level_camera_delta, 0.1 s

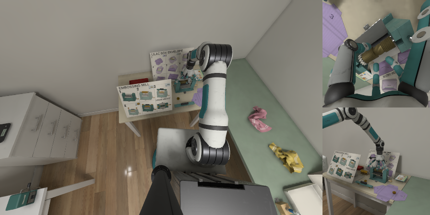R 232 792 682, 0 100 -1, -18 1 98, 52, tips 0 -34 147, 112 -37 129, 20 28 147, -20 27 147, -112 -36 130. Base. Camera 921, 0 90 44, 100 0 0

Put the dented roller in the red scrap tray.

R500518500500500500492t500504500i499500501m497497500r503497500l500500500
